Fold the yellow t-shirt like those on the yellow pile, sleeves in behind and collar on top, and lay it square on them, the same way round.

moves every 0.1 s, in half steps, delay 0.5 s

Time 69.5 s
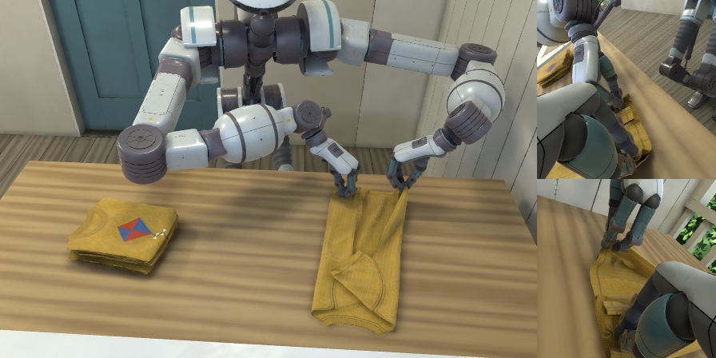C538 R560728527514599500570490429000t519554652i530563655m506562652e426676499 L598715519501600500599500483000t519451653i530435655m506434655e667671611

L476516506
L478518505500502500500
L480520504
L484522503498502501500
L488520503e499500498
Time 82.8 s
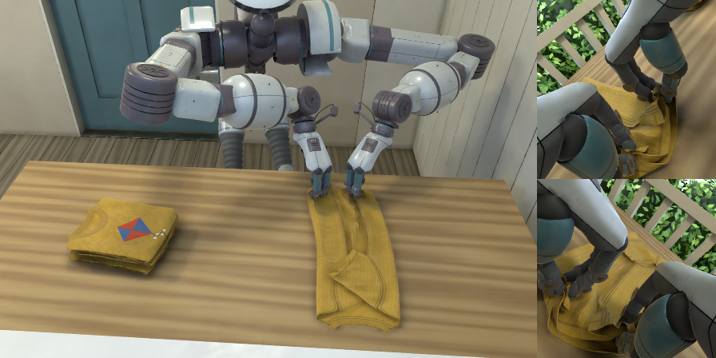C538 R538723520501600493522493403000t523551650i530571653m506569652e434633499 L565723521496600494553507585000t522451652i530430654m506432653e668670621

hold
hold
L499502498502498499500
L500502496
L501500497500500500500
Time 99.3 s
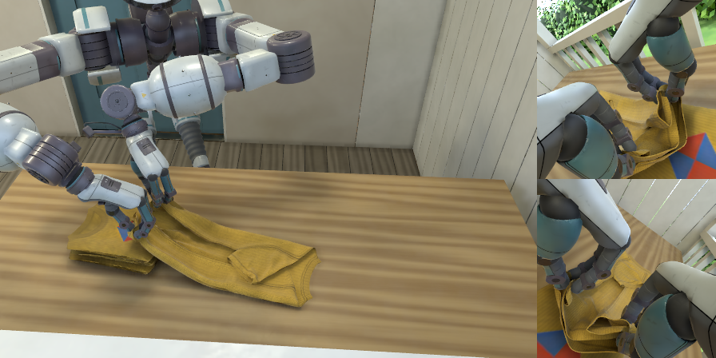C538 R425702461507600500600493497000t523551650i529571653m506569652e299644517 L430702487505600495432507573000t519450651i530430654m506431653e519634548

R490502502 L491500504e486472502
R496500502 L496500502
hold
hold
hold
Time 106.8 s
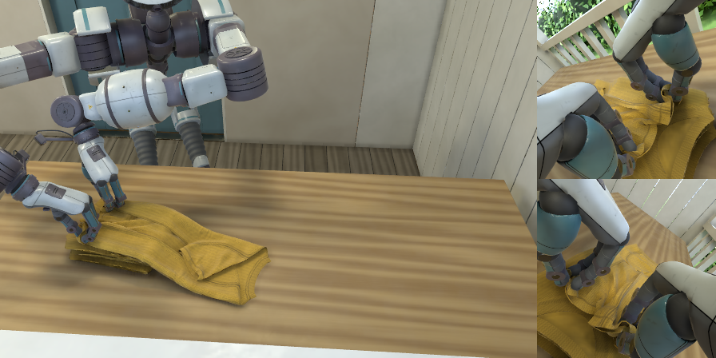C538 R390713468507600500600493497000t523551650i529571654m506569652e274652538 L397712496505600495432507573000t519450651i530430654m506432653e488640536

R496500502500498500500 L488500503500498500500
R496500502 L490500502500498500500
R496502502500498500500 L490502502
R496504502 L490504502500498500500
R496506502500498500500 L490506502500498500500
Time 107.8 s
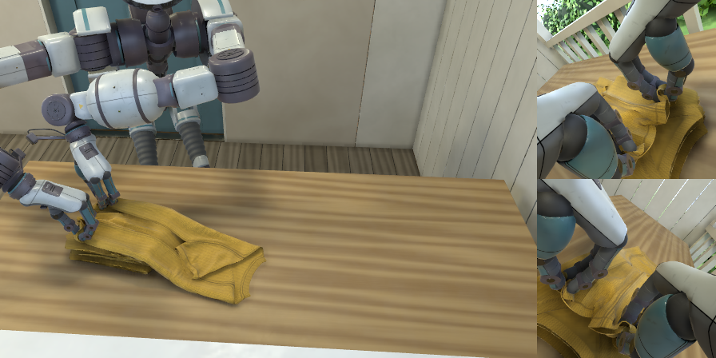C538 R388712469507600500600493499000t523551650i529571653m506569652e273653539 L392712497505600495429507570000t519450651i530430654m506432653e482641535

hold
hold
R496502500 L496506502
R496500500t500503499i500497498m500503501 L495504502t503494498i500505498m500499500
R493498499t499489502i500508501m500513503 L493502503t502510501i500492500m500488501
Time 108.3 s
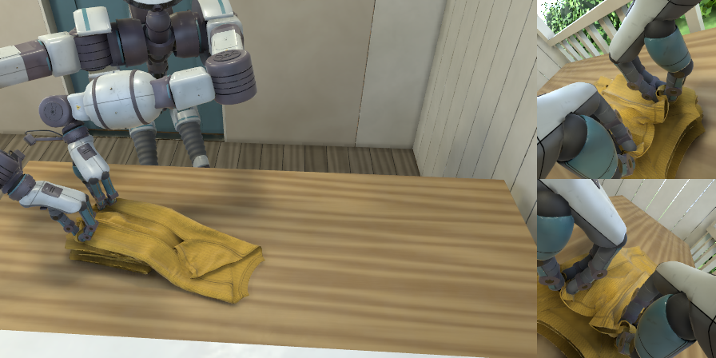C538 R388713469507600500600493500000t523551650i529571653m506568652e273653539 L391713498506600495428508569000t519450651i530430654m506432653e480641535

R493494499t499476503i500519501m500521502 L493498505t502524502i500480501m500484501e498492501
R493492499t499473502i500520501m500520501 L493494505t502527502i500478501m500480501
R494492501t500482501i501518500m500513500 L495492504i500480501m500481501
R494496501i500507500 L497494503t500508500i500491500m500486500
R496498500i500501500 L497498503i500499500m500496500
R496500500 L495500504m500502500
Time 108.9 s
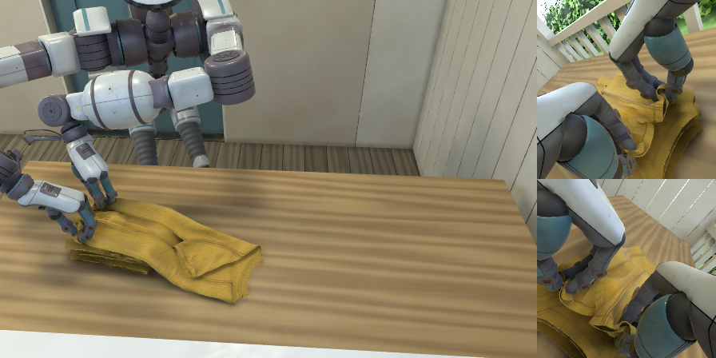C538 R387713469507600500600493500010t522546651i529575654m506576654e272653540 L390713498506600495428508569008t521454652i530426654m506425653e480641534

R493500499 L495500504
R493500499 L495500504i500501500
R494500501 L495500504
R496500500 L495500504
R496500500
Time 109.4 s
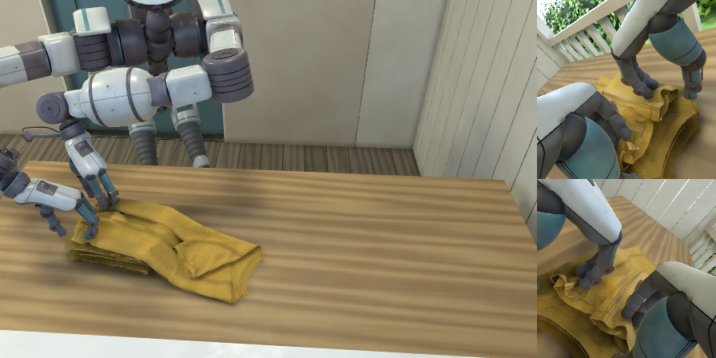C538 R385711469507600500600493500050t521523653i530594654m505593654e272653541 L389711499505600495428507569053t522477653i530405655m506404654e479640534

L496500502
R498502501
hold
hold
hold
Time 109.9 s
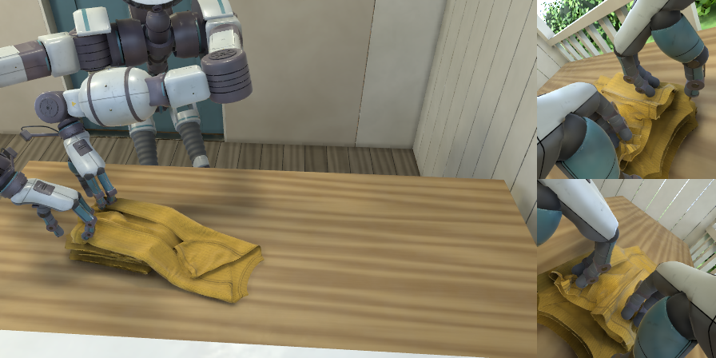C538 R384711469507600500600493500050t522523653i530593654m505593654e271654542 L388711500505600495428507569051t521478653i530407655m506407654e478640534

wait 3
R500496500 L500498500
R500494500 L502494499
R500488500 L502488499500502500500
R500482500 L504482498500506500500
R502476499500502500500 L504476498500512500500
R504472498500504500500 L507472497500518500500
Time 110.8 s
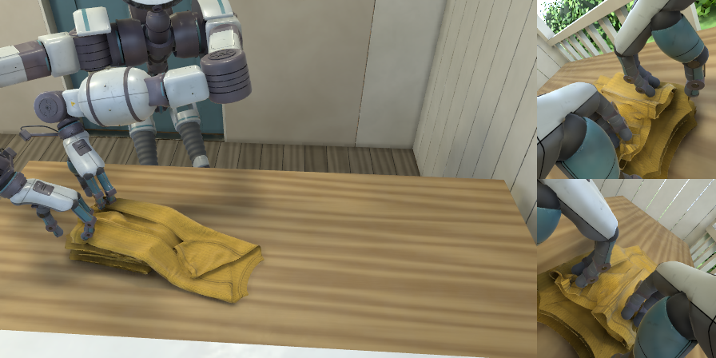C538 R383712469507600500600493500050t522523653i530593654m505593654e271654542 L387711501505600495428507569051t521478653i530407655m506407654e478640534

R505468498501504502500e503486497 L511470495502526499500
R509468496501504502500e504484494 L515470495502530499500
R515474494501504502500e507486490 L519472494501534502500
R518482492500504500500 L527480492501536502500e567482518
R529482487500504500500 L541480489503538501500e577478525
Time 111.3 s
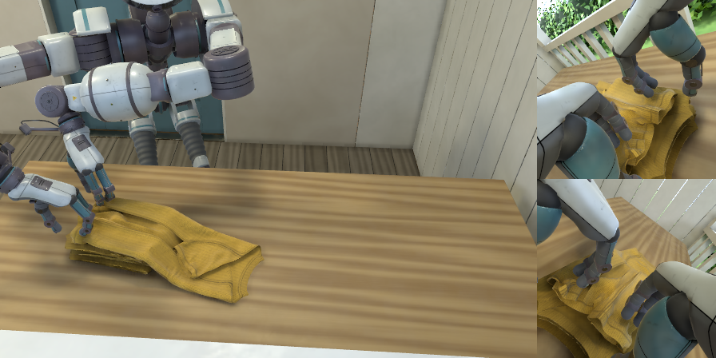C538 R383707469507600500600493499050t522523653i530593654m505593654e271653542 L388707500505600495433507573051t521478653i530407655m506407654e479638535

R543482483500506500500 L552482488502538499500
R556484479501506502500 L562482488501536502500
R566486475 L571484488501536502500
R571490473499504503500e549478452 L577488486503536501500e609506548
R573492472498506501500e552476455 L577492486503536501500e604504552
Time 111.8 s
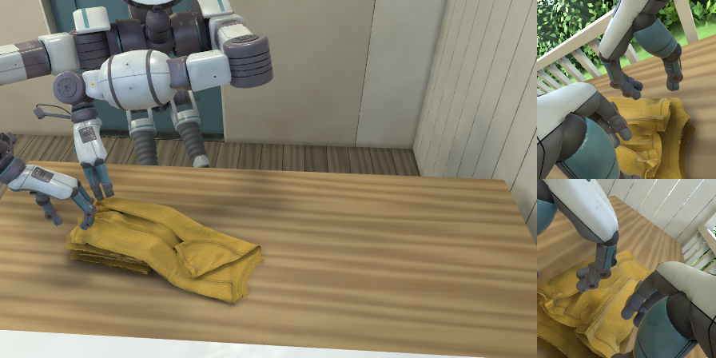C538 R387701468506600500600494495050t522523653i530593654m505593654e272650540 L393700498504600495457507590051t521478653i530407655m506407654e492632538

R570494476e549480458 L572496486501536502500
R565498478500504500500 L568498485500538500500
R562500477500504500500 L567502483502538499500
R560502478500506500500 L567502483503536501500
R561504480500506500500 L567504483501536502500e573524555
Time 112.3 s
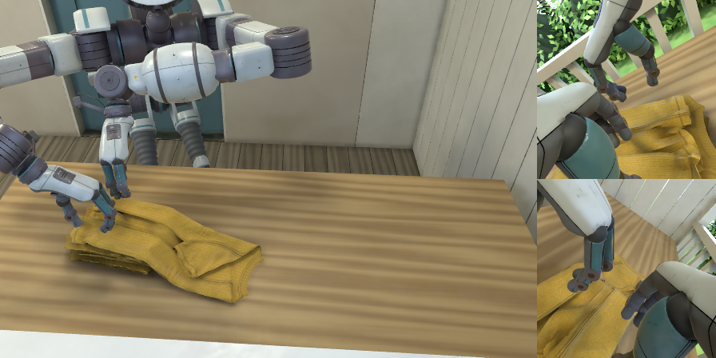C538 R402697461504600500599496491050t522523653i530593654m505593654e282646530 L410696495503600495489506599051t521478653i530407655m506407654e517631548

R564504481498504501500e550486469 L567506483501536502500e566520556
R561504480498504501500e551482471 L567506483503538501500
R563504479500504500500 L567508483503538501500
R561508480500506500500 L566510482500536500500
R563508479 L565510480500536500500
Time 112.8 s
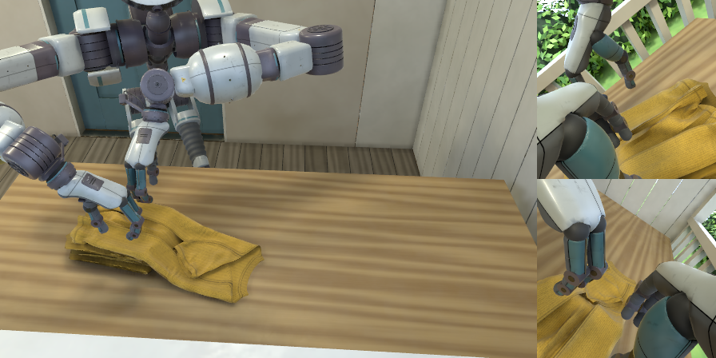C538 R419697456504600501599496486050t522523653i530593654m505593654e295643520 L428696491502600495522505597051t521478653i530407655m506407654e539635562

R561508480498504501500 L564510482503536501500
R562510481498504501500e557492475 L564510482503538501500e526522528
R560512482500506500500e554492478 L564512481502538499500
R560512482500506500500e556496478 L563512479500538500500
R557512481e556498478 L561514480500536500500
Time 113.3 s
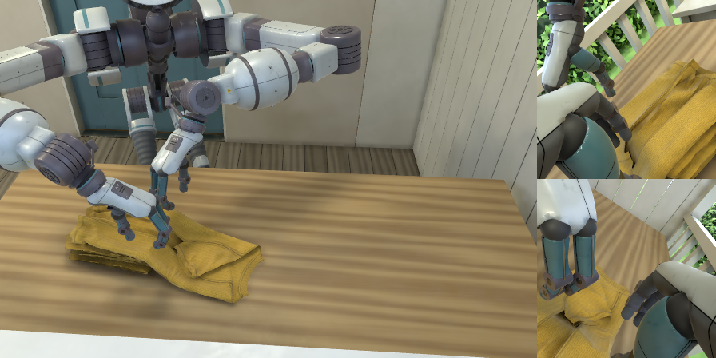C538 R435698451503600500598497482050t522523653i530593654m505593654e309640512 L445698486501600495553504585051t521478653i530407655m506407654e554641575

R557512481498504501500 L559516480502536499500
R557514481498506501500 L559516480502538499500
R556516484 L558518479502538499500
R554522485500504500500 L556524478501538497500
R554526483500506500500e557504486 L553528477501538497500
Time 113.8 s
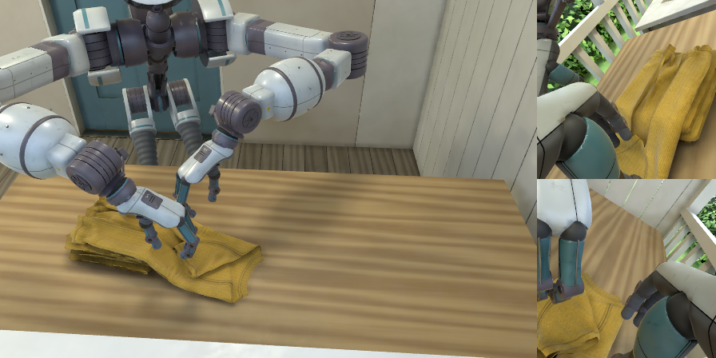C538 R451701446503600501598498478050t522523653i530593654m505593654e324639505 L461701482499600496578503563051t521478653i530407655m506407654e561648581

R552530484498506501500e556502488 L551530477502536499500e480526474
R548530485498504501500e552506490 L552532479502536499500e478520475
R545528489498504501500 L546526480499538498500e474512472
R537534490500504500500 L541532484501538497500
R535530489500504500500 L536528482501536497500
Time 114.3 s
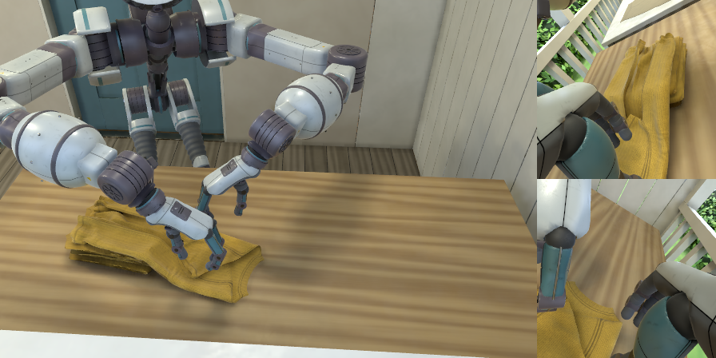C538 R466706441502600501597499474050t522523653i530593654m505593654e338640501 L476706476499600498594502534051t521478653i530407655m506407654e560658580

R531526491500506500500 L530526484501536497500
R525522493 L525522487501536497500
R522518495498504501500 L521516488501534497500
R517514495 L517514490500528496500e468494468
R514512498 L512512493500522496500
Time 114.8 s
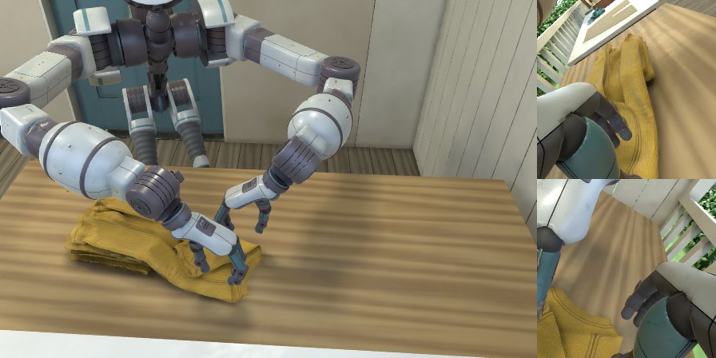C538 R477713438501600501596499470050t522523653i530593654m505593654e352642498 L489714471498600499600502501051t521478653i530407655m506407654e555665573

R508508499500502500500 L511508495501514497500
R505504498 L505506498501510497500
hold
hold
hold
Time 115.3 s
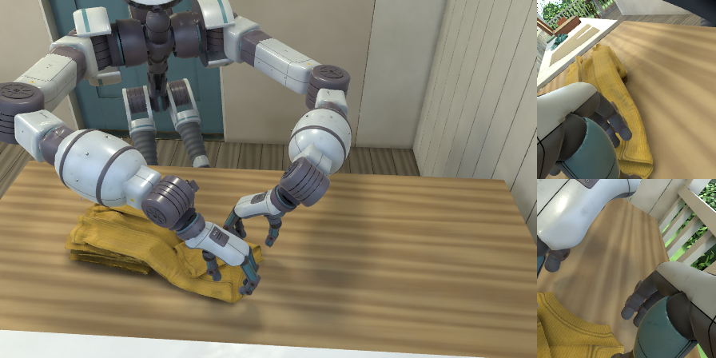C538 R483719436500600500594500467050t522523653i530593654m505593654e359645497 L494719468499600499596501472051t521478653i530407655m506407654e546667565

R501504502 L499502498
R501508502 L499508498501500502500
R501516502 L501516497502500505500
R501522502 L504520498502500505500
R502524504e502506499 L502522499502500505500
R502520504e500504500 L500520500502500505500
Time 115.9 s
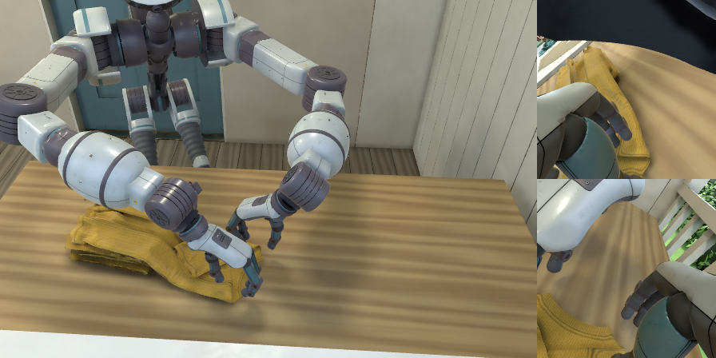C538 R484719436500600500594500466050t522523653i530593654m505593654e361645497 L496720468500600500594500466051t521478653i530407655m506407654e543667562

R501518502e500506500 L502518499502500505500
R498518501e502506499 L502516499
R500516500 L500516500499500503500
R500514500 L500514500
R500512500 L500510500
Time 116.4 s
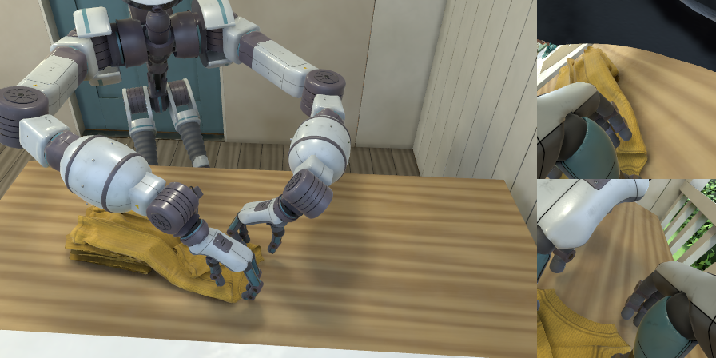C538 R485724437500600500594500466050t522523653i530593654m505593654e361647497 L496723467497600502594504466051t521478653i530407655m506407654e542670562

R500506500 L500506500
R500504500
hold
Lt500499500
hold
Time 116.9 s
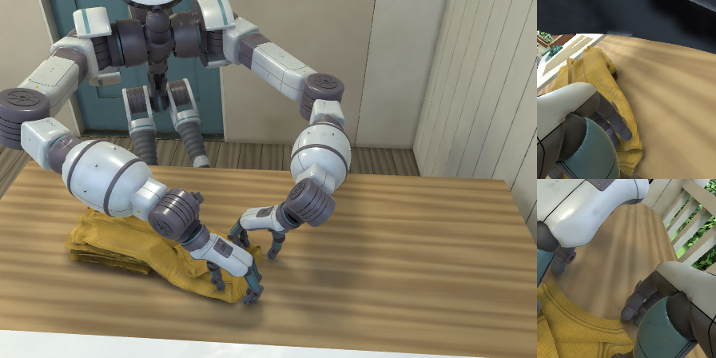C538 R485728437500600500594500466050t522523653i530593654m505593654e361649497 L496728467493600502594507466051t521478653i530407655m506407654e542673562

Rt500502500i500499500m500499500 Lt500498500i500502500m500501500
R498502501m501500500 L497502499
R496502502t500506500i500497500m500498500 L496504500t501493499i500505499m500502499
R494502501t500503500i500498500m500497500 L494504501t501488498i500508498m500504499
R494502501t500504500i500496500m500495500 L495504502t501488498i500507499
R496504502t500503500i500496500m500495500 L495502502t501488498i500507499m500505500
R496504502t500503500i500496500m500495500 L496502502t500494499
R495502502t500503500i500496500 L496502502t500493499i500506499m500504500
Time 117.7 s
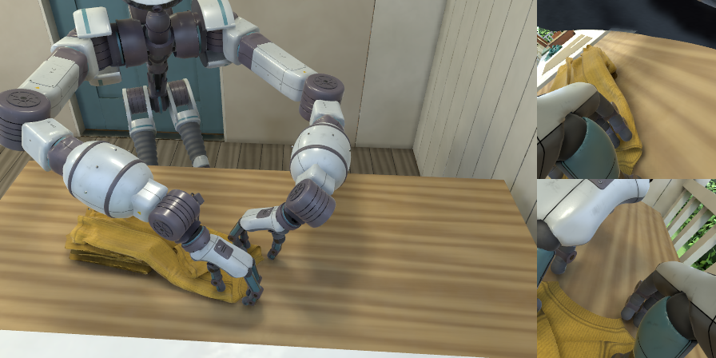C538 R484729437500600500594500466049t521524653i530593654m506593654e361649497 L496728467494600502594507466049t521477653i530408655m506407654e542673562

R494504501t501503500i500498500m500499500 L496502500t500493499i500506499m500505499
R494504501t501509498i500494499m500497499 L496500500t500493499i500506499
R495502502t501515497i500491498m500495499 L496500500t500494499i500505499m500504499
R495502502t501514497i500491498m500495499 L496500502t500496499i500505499m500504500
R496502502t501510498i500493499m500496499 L495500502t500497500i500504500e502492499
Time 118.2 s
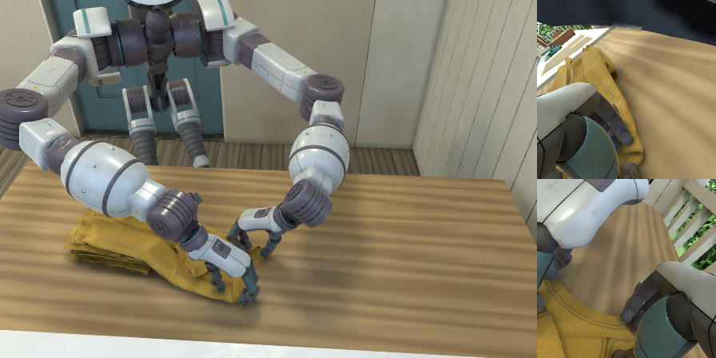C538 R483729438500600500594500466038t521529653i530587654m506587654e360649497 L494729468493600502594507466026t523462651i530418653m506413653e542673562

R496502502t501506498i500495499m500496499 L495500502t500497499i500504500m500503500
R496500502t500505499m500496499 L495500502t500496500i500503500m500503500
R495500502i500497500m500496500 L495504502i500503499m500503500
R495500502t500503500i500497500 L496502502t500497499i500503499m500503500
R495500502t500503500i500496500m500497500 L496500502t500496499i500504500m500503500
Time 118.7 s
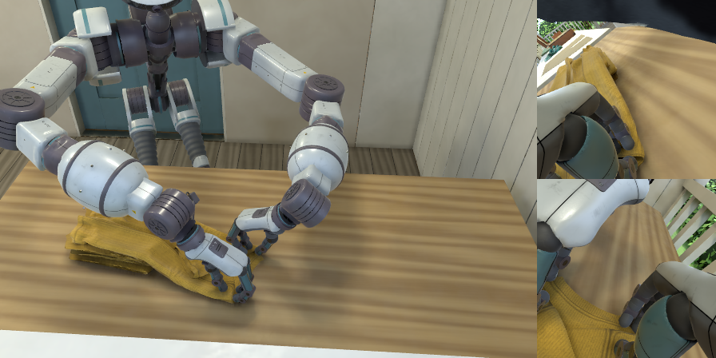C538 R482729438500600500594500466016t522543651i530578653m506581653e358649497 L493729468493600502594507466011t523453650i530425652m506420652e542674562

R494500501t500504500i500496499m500497500 L495500502
R494500501i500496499m500497499 L494502501m500502500
R494500501t500504499i500496499m500497500 L496502500t501495499i500504499m500503500
Rm500497500 L496502500i500505499
R496500502t500504499m500497500 L495502502t501494499
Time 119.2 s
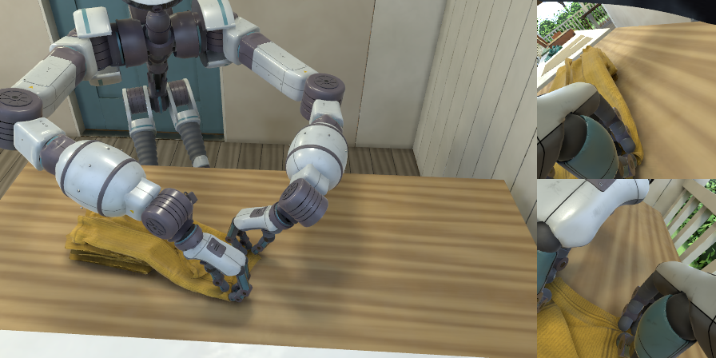C538 R480729439500600500594500466004t523550649i530572652m506576653e357648497 L492729469493600502594507466003t523450650i530429652m506425652e543673562

R496500502i500497499 Lt501493498i500506498m500502500
Rt500504499i500496499m500497499 Lm500502500
Lt500492498i500507498
Rm500498500
Rt500504499i500496499 Lm500501500
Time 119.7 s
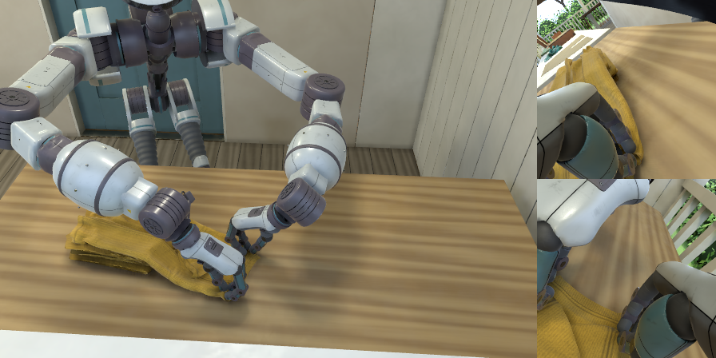C538 R479729439500600500594500466000t523553649i530568652m506572653e355648497 L491729469493600502594507466000t522450650i530430653m506428653e543673562

Rm500498500 Lt501491497i499508497m500502499
R500502500t501505499
Rt501506498i500495498m500498499
Rm500498499 Lm500501500
Rt501506498i499494498
R500498500 L498500501
R500496500 L498496501501500497500
R498490501 L494490501499498494500
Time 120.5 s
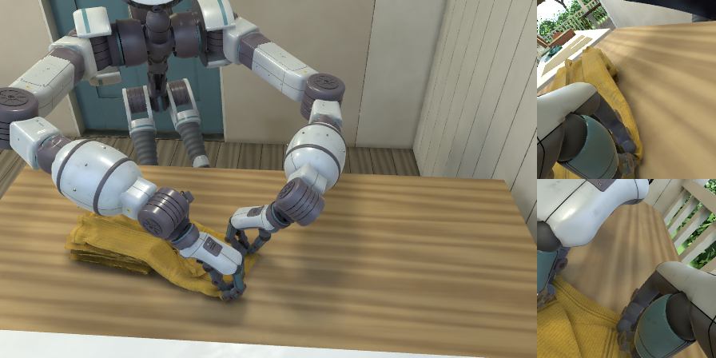C538 R479729439500600500594500466000t522553650i530568653m506569653e355648497 L490729469493600502594507466000t521449651i529431653m506432652e543673562

R495482502499498498500m501498500e490488502 L490482502496498491500
R491472504498498496500e484484503 L485474506496498491500
R488466507498498496500e476484504 L480468509496500491500
R482466508498498496500t501507498i500494498m500498499e469486505 L475466509498498490500
R476468511498498496500e464484507 L474466509499498492500
R474466509500498496500 L474466509498498495500
R472468510500498496500i500493498 L471468513
